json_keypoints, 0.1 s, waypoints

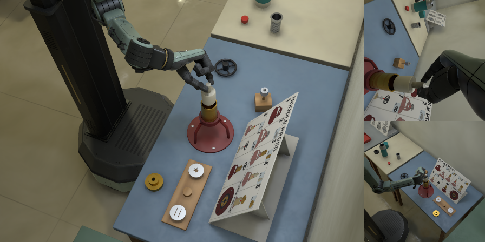R 543 -160 294, 67 -13 -73, 19 98 1, 4, tips 20 40 149, 21 72 150, 8 54 76, -13 51 67. Base. Camera 903 -930 1388, -29 47 -84, 91 41 -8
{"arm": {"points": [462.8, -144.7, 381.4, 541.2, -171.5, 293.7, 545.7, -148.3, 293.9], "thumb": [19.8, 40.3, 148.5], "index": [21.1, 72.0, 150.3], "middle": [8.3, 54.1, 75.8], "ring": [-13.5, 51.3, 67.3]}, "base": [0.0, 0.0, 0.000]}

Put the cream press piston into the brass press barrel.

{"arm": {"points": [462.4, -147.3, 372.7, 540.7, -172.9, 284.9, 544.6, -153.3, 285.0], "thumb": [20.8, 51.6, 145.5], "index": [22.4, 61.0, 147.0], "middle": [8.3, 53.3, 76.3], "ring": [-13.4, 50.9, 67.6]}, "base": [-0.1, 0.0, 0.000]}
